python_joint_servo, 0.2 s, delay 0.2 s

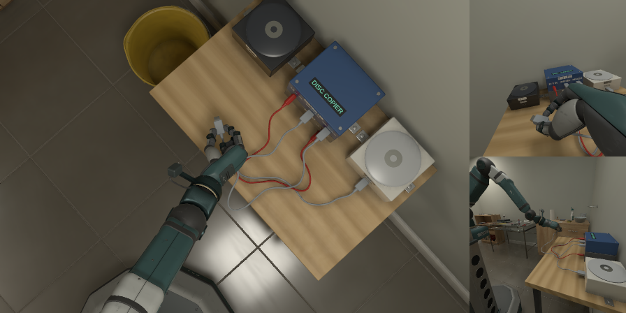R joints 92 37 109 -25 63, 67 -664 121, 51 -57 -65, -74 -67 0, 4, tips 16 34 124, 15 62 125, 7 45 63. Torso joints 587. Base. Camera -30 -518 1373, 4 -9 -100, -90 -43 1
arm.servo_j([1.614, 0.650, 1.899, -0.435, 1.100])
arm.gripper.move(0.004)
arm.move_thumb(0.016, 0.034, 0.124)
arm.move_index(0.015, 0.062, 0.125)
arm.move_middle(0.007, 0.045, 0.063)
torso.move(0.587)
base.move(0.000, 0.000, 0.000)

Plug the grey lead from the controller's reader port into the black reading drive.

arm.servo_j([1.615, 0.651, 1.898, -0.435, 1.099])
arm.gripper.move(0.000)
arm.move_thumb(0.017, 0.044, 0.122)
arm.move_index(0.017, 0.052, 0.122)
base.move(0.107, -0.008, -0.154)
